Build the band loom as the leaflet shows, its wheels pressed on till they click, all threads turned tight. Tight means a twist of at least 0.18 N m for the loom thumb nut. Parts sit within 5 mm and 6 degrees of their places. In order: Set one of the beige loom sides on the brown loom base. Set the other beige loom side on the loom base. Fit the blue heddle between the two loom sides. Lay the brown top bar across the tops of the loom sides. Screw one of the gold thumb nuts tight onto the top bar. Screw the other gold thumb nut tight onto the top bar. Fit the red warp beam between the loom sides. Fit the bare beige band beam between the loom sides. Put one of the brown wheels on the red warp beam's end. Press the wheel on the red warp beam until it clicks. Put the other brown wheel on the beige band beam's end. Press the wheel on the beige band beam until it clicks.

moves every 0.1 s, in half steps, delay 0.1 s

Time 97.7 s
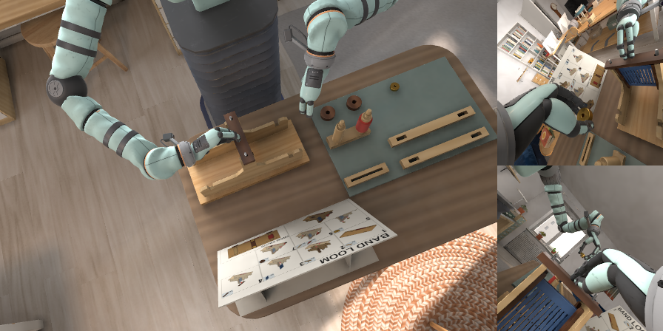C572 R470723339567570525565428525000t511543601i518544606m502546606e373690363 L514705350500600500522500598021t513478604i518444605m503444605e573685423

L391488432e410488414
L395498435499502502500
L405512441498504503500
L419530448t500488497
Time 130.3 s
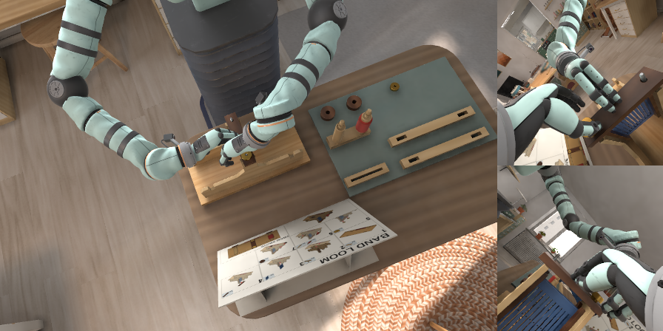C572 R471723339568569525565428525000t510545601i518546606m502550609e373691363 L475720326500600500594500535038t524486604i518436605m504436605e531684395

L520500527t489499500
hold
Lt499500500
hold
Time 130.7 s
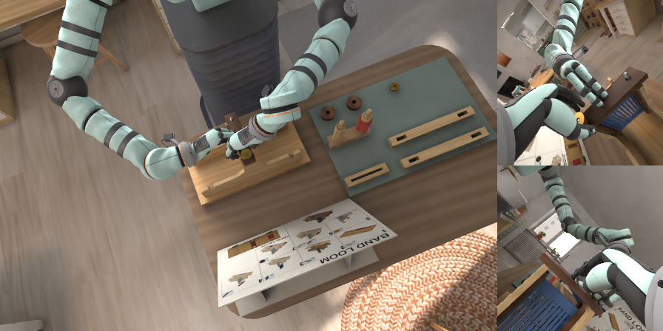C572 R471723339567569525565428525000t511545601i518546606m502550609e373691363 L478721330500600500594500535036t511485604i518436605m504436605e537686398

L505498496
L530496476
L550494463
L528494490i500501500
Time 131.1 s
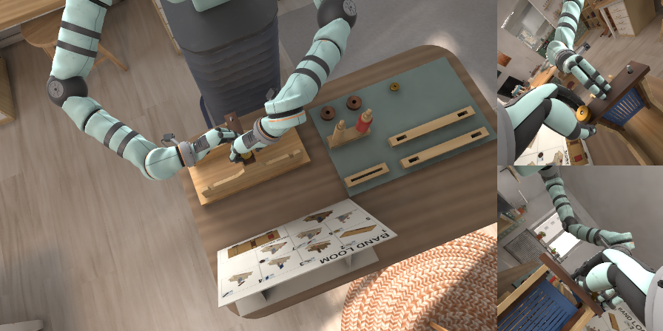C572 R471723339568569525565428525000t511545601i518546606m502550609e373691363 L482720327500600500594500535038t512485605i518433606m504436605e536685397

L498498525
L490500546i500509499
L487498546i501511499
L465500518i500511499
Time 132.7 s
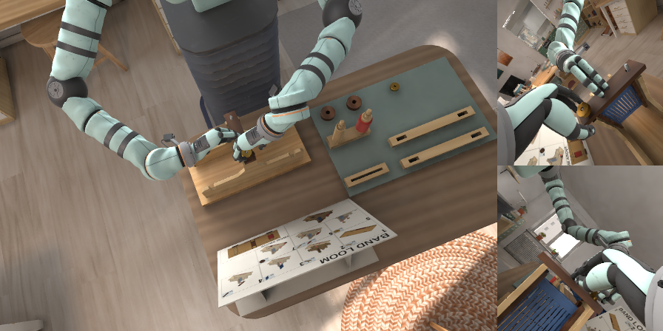C572 R471723340567569526564428525000t511545600i519546607m503551610e373691363 L482720330500600499593500537040t511484604i517429605m500435605e540686399

L441500493i500508499m504506499
L466498471i500501500
L504498464i500498500m500501500
L516498456
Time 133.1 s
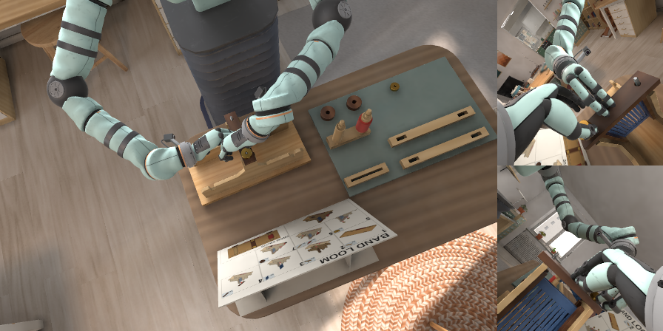C572 R471723339567570525565428525000t510545600i518546607m502551610e373691363 L474720328500600500594500535037t518487605i518439605m504436605e533685396

L515500458t491498500i500498500
L519500493t488497500
L528500527498498499500t484496500
L522500526500476500500t485495499
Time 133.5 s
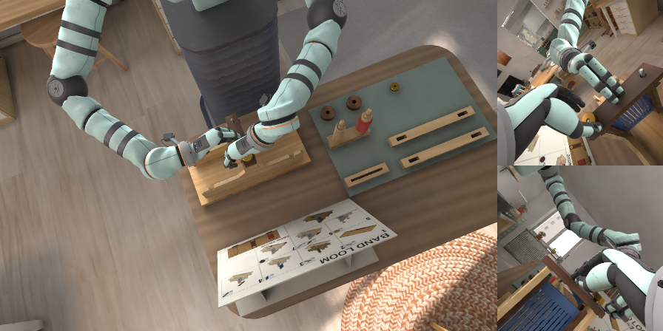C572 R471723340567569525565428525000t511545601i518546607m502550609e373691363 L477720325500600500593500536038t519488605i518437605m504437605e530683395

L511500509500450500500t493497499
L504498500499438502500t499500500
L501498498499442502500t503501500
L500498500500466500500
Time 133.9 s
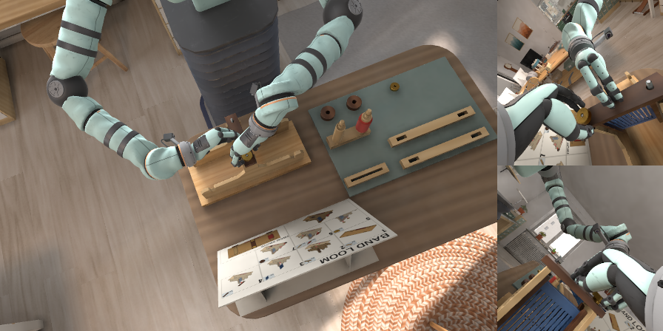C572 R471723340567569525565428525000t511545601i519546607m503550609e373691363 L480720328500600500574500568035t510484604i518437605m503437605e540687399

L500498500502488501500
hold
hold
L503500495500500500500
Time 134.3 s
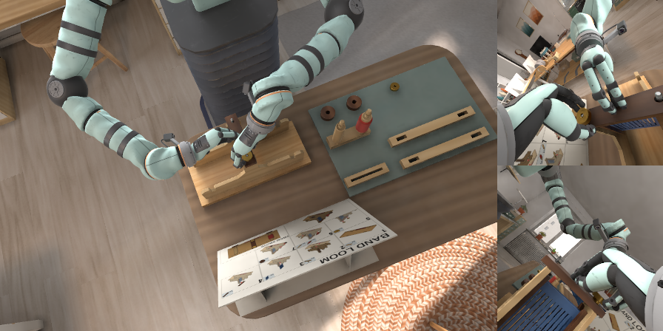C572 R471723340567569525565428525000t511545601i519546607m503550609e373691363 L479720328500600500566500575036t513485604i518437605m503437605e541688400

L504500491
L504500493500498500500
hold
hold
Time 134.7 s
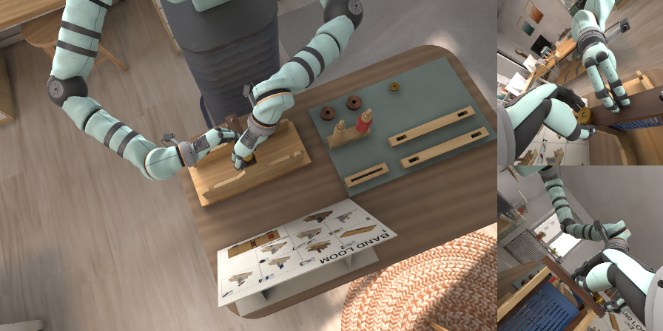C572 R471723340567569525565428525000t511545601i519546607m502550609e373691363 L480720326500600500565500576036t513485604i518437605m503437605e540687400

L500498500
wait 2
Lt500496500i500504500m500505500
hold
Li500504500m500505500
Lt500497500i500504500m500505500
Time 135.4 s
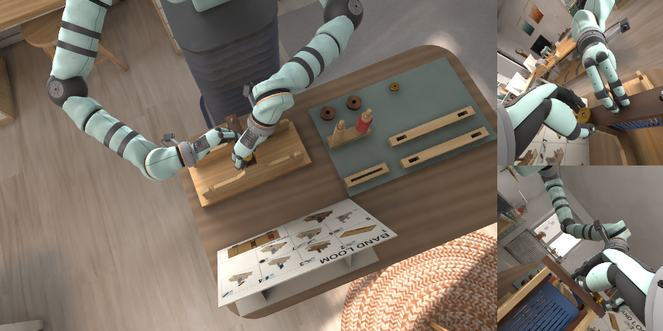C572 R471723339567569525565428525000t511545601i519546607m502550609e373691363 L480720326500600500565500576029t513482604i518440605m504441605e540687399

Lt500497500i500504500m500505500
Li500499500m500505500
Lt500497501m500499500
Lt500497501m500499500
Lt500496500
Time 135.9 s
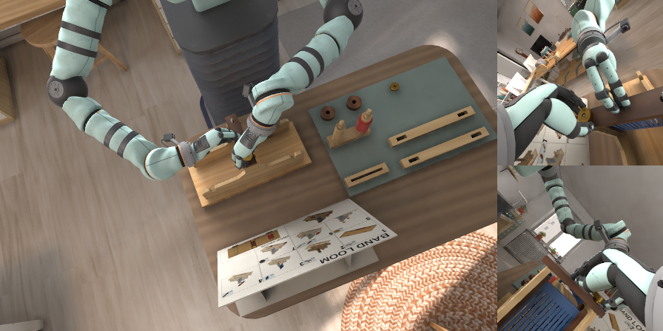C572 R471723339567569525565428525000t511545601i519546607m502550609e373691363 L480720326500600500565500576025t513479604i518440605m503443606e540687399

Lt500494500
Lt500493498i500504499m500503499
Lt501489497i500507499m500505498
Lm500506498
Lt501488496i499507499m500506498
Lt501486495i499509498m500506498
Lt501484495m501506498
Li500510498m501507498
L502498501500510500500
L502498501500526500500
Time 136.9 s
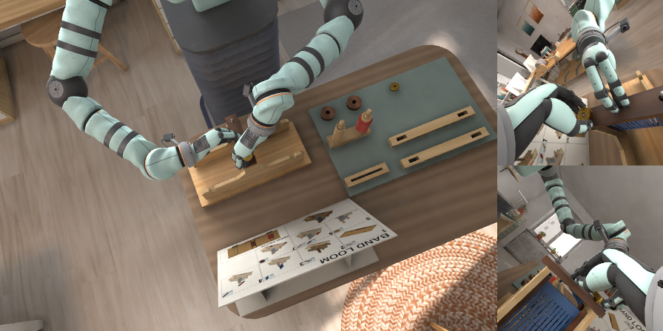C572 R471723339567569525565428525000t511545601i519546607m502550609e373691363 L480720326500600500565500576020t513476604i518442605m503444605e540687400

L501498498500534500500
L500498500500538500500
L500498500500538500500t499482494i499511497
L500498500500538500500t498479493i499513496m501508497
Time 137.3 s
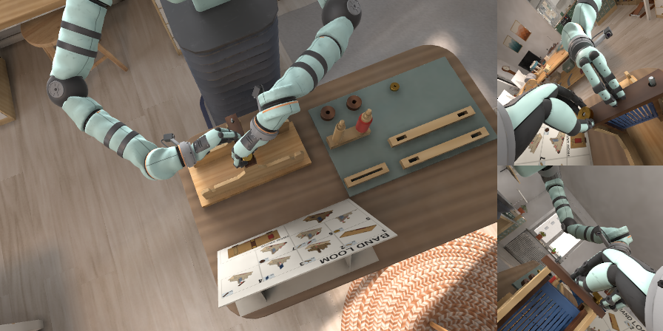C572 R471723340567569525565428525000t511545601i519546607m502550609e373691363 L480720326500600500581500558019t516476604i518442605m503445605e539686398

L499498502500540500500t496477491i499514495
L499498502500540500500m501508497
L500498500500538500500t494478491
L502498501500538500500t493478491
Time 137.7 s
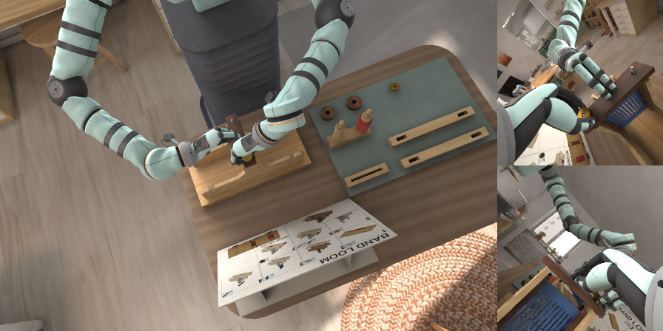C572 R471723339567569525565428525000t511545601i519546607m502550609e373691363 L480720326500600500595500532018t519475604i517443605m503445605e534684396

L502498501500540500500
L501498498500540500500t490479492m501509496
L500498500501530498500
L502496501501514498500
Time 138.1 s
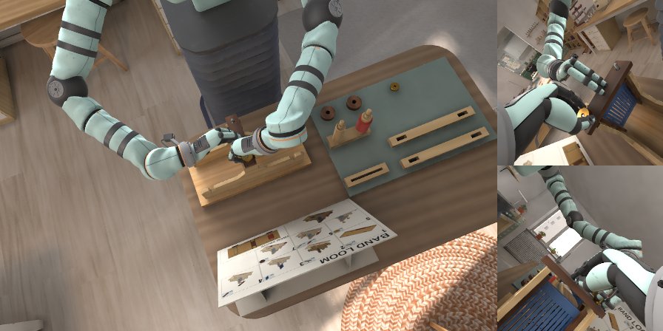C572 R471723339568569525565428525000t511545601i519546607m502550609e373691363 L479720326499600500600501503016t521473604i518444604m503444605e526679392

Lt488480492i500510498m501511496
hold
Lt488481492
L502498501500500500500
